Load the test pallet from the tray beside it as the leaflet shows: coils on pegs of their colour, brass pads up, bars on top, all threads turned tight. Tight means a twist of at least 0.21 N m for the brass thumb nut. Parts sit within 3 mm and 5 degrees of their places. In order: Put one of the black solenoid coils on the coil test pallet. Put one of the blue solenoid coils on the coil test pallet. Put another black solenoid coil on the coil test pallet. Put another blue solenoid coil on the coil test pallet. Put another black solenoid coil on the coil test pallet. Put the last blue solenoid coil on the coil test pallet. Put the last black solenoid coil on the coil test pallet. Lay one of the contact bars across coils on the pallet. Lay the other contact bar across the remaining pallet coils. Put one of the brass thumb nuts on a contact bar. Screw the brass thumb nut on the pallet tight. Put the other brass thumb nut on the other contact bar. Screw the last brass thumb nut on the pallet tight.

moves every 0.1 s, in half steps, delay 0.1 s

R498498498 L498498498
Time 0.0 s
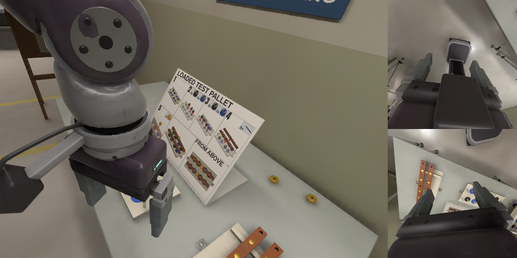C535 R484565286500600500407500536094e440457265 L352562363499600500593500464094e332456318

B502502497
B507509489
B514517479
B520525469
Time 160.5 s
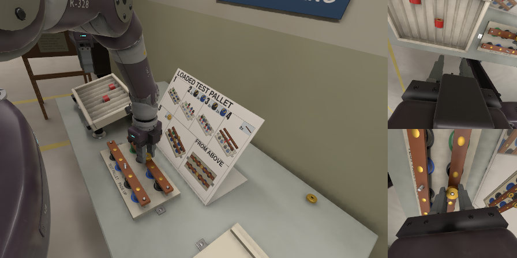C535 R474614364500600500557500582028e467502321 L413563415500600500561500420040e406460362

hold
hold
R499492496
R501482496502498500500
R510468490502490500500
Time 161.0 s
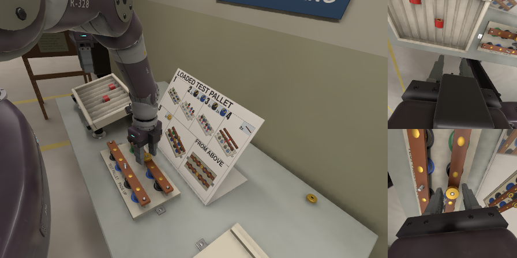C535 R474614364500600499557501582045e467502321 L413563415500600500561500420040e406460362

R524452478500476500500
R545446462498456500500
R568452445498434500500
R584456433500418500500
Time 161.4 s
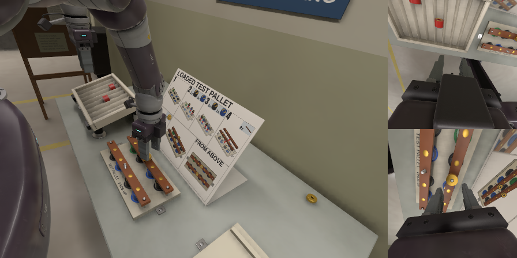C535 R480605360500600500540500592045e471493317 L413563415500600500561500420040e406460362

R589456428500410500500
R591456427498408500500
R593456427498408500500
R592458425500408498500
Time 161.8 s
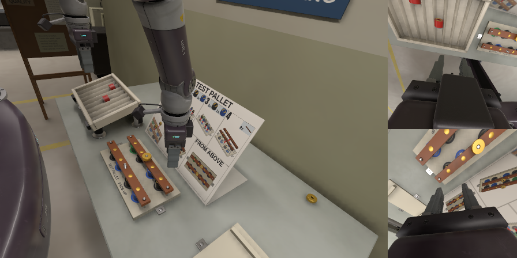C535 R498595345500600501476499597045e482482306 L413563415500600500561500420040e406460362

R592458425500408498500
R593458427498408498500
R593458427498408498500
R589460428500412498500
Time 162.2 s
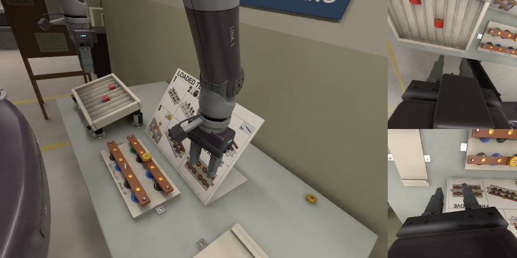C535 R518586330500600501419499559045e491475294 L413563415500600500561500420040e406460363

R582462433500418498500
R570468444498430498500
R554474458498448498500
R535482472500466498500
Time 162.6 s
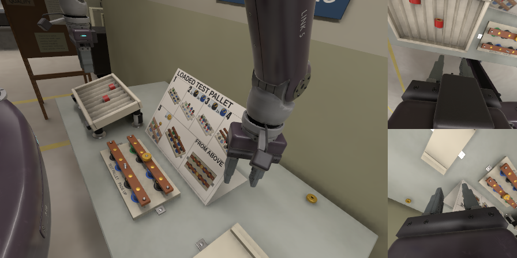C535 R536578316499600501400499502045e499471284 L413563415500600500561500420040e406460363

R519490484500482498500
R509496492500492498500
hold
hold
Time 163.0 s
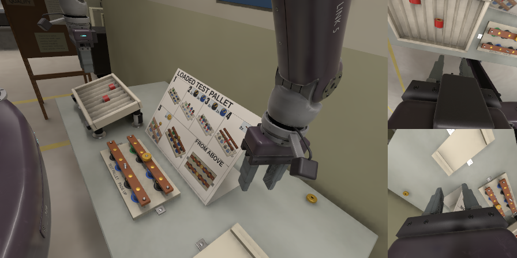C535 R541576312500600501401500484045e500470282 L413563415500600500561500420040e406460363

hold
B503500500
B511500500
B523500500
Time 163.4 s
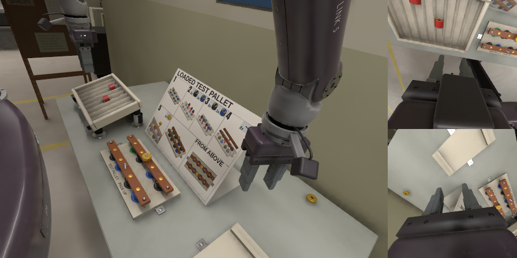C535 R542576312500600501401501484045e501470282 L413563415500600500561500420040e406460363

B535501499
R507504505498500502500 B545501499
B552501499
B556501500
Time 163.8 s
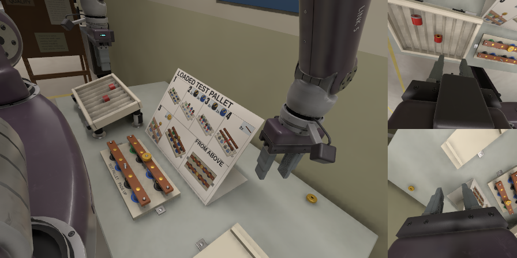C535 R552576320500600501401500485045e512471291 L424563423500600500560500420040e417460372

B557501500
B555501499
R497496495 B552501499
B545501499
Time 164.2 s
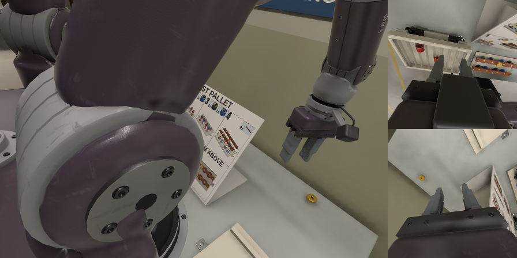C535 R575576337500600500401500485045e531471306 L447563441500600500560500420040e437460387

B537501499
B525500500
B513500500
hold
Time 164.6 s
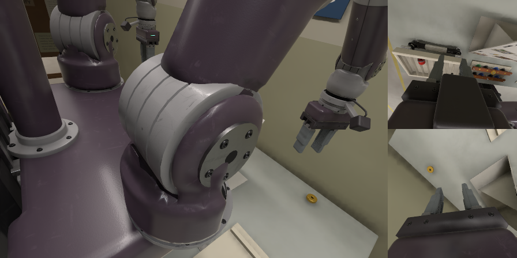C535 R586576346499600500401499485045e544470315 L458563449500600499560500420040e450460396

hold
hold
hold
hold
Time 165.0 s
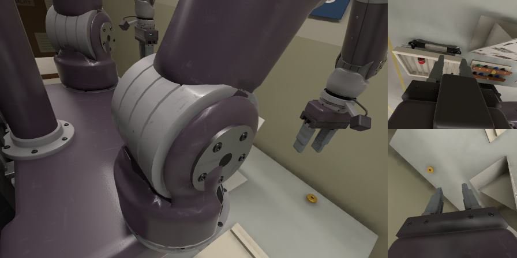C535 R585576345500600500401500485045e545470316 L457563449500600500560500420040e450460397

hold
hold
hold
hold
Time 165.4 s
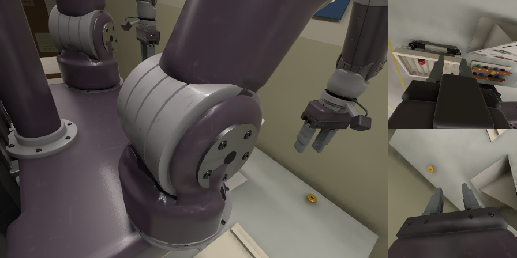C535 R586576346500600500401500485045e545471316 L458563449500600500560500420040e451460397

R502502498
R512516497500502500500
R526536497500506500500
R546564496500512500500
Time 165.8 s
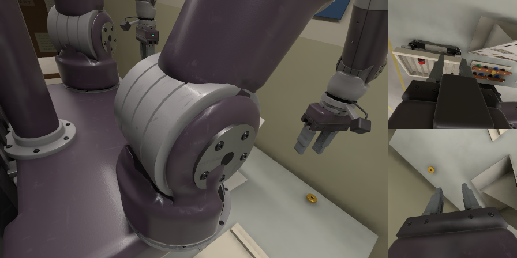C535 R588579346500600500401500486045e546472316 L458563449500600500560500420040e451460397

R560584495500514500500
R568596494500516498500
R568598494502516498500
R560594493502514498500
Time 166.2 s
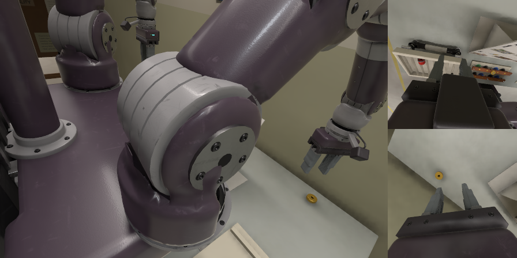C535 R601598345499600499400499497045e558488320 L458563449500600500560500420040e451460397

R550588493502512498500
R538574496501510496500
R524558497501506496500
R512538497
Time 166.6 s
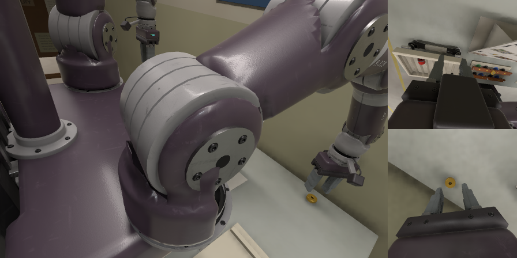C535 R610614344499600500400499505045e567508320 L458563449500600500560500420040e451460397

R504518499502502498500
hold
hold
hold
hold
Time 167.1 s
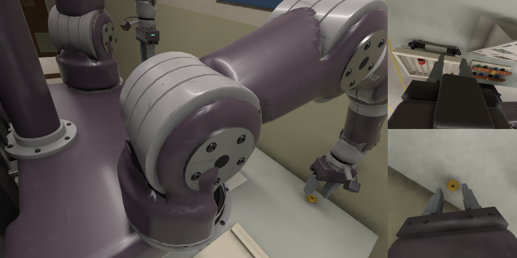C535 R612619344500600500400500506045e568513320 L458563449500600500560500420040e451460397

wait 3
R498498498
hold
hold
R497504497
R496510493498500500500
R496518493
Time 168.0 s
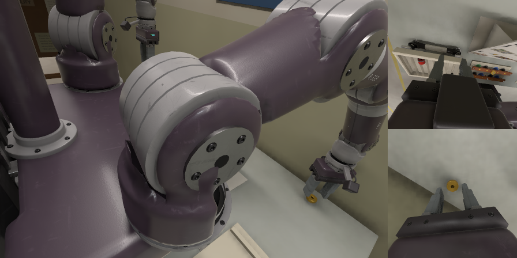C535 R612620344500600500400500506045e568513320 L458563449500600500560500420040e451460397

R497522495
R497522495
R497516497
R500508498
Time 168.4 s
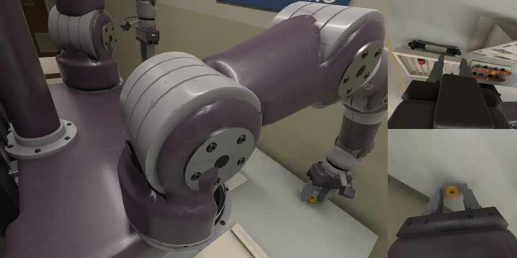C535 R611625343500600499400500506045e568517320 L458563449500600500560500420040e451460397

hold
hold
hold
R498498498500500500460
R498498498500500500460
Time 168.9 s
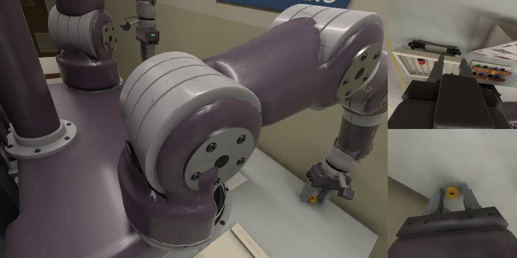C535 R611626343500600499400500506045e569518320 L458563449500600500560500420040e451460397

R500498498500500500462
R500498498
R500492498
R498480498
R487464499500490500500
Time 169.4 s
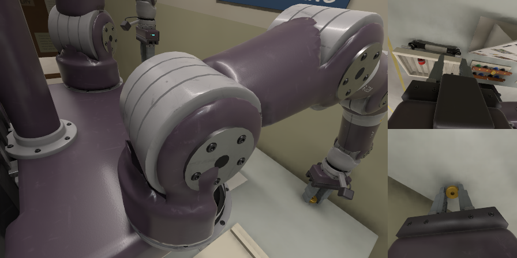C535 R611625343500600499400500506029e569518320 L458563449500600500560500420040e451460397

R469446500500474500500
R446434503500454502500
R422430507500432502500
R413434506500424502500
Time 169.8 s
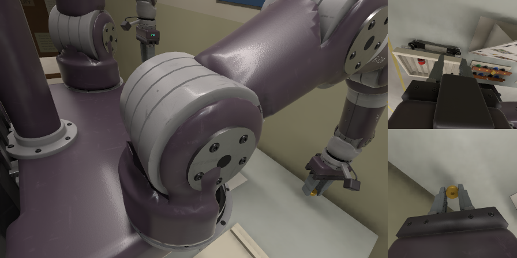C535 R607617343501600500400501492029e565505321 L458563449500600500560500420040e451460397

R415442506500426502500
R431456504500442502500
R452468504500458502500
R471480500499474504500
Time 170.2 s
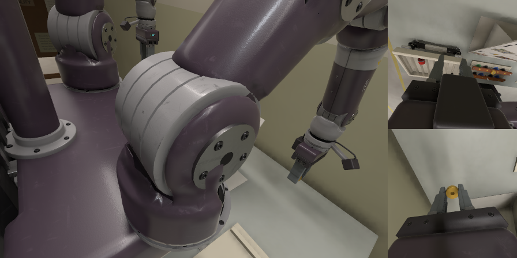C535 R590604345501600500418501443029e555488322 L458563449500600500560500420040e451460397

R487490499498486502500
R496496499
hold
hold
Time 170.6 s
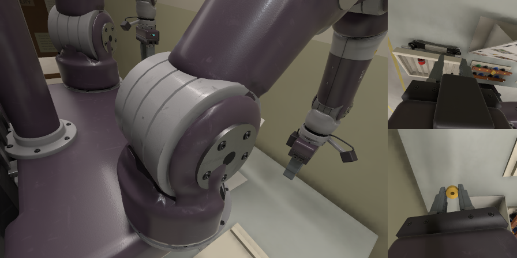C535 R585600346500600500429500430029e552486322 L458563449500600500560500420040e451460397

B497500500
B487500500
R497498497 B473500500
B460499499
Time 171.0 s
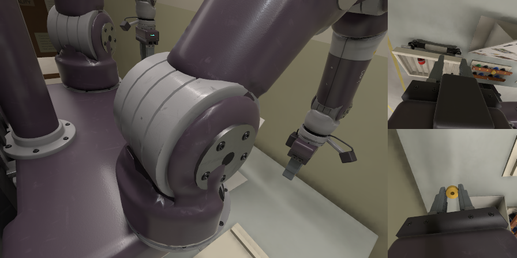C535 R584601346500600500429499430029e550486321 L458563449500600500560500420040e449460396

B450499499
B443499500
B440499500
B440499499
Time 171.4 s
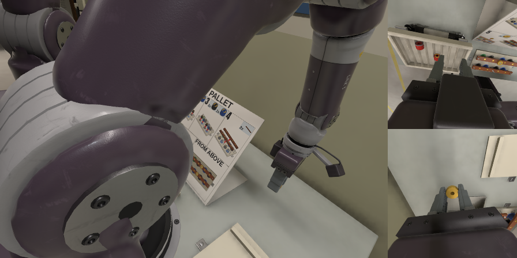C535 R566600331500600500429500430029e534485308 L439563435500600500560500420040e432460383

B445500499
B452500499
B462499500
B475499500
